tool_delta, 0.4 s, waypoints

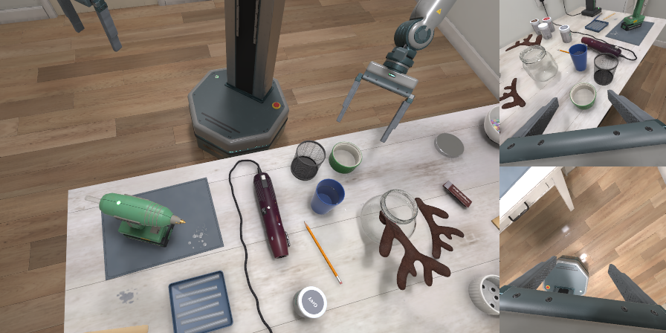R -397 553 688, 0 100 0, -86 0 51, 128. L 348 655 475, -35 71 -61, -87 0 49, 121. Camera 772, 4 88 46, 100 -5 0

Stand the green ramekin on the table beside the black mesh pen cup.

R500500500 L503500494500500500500
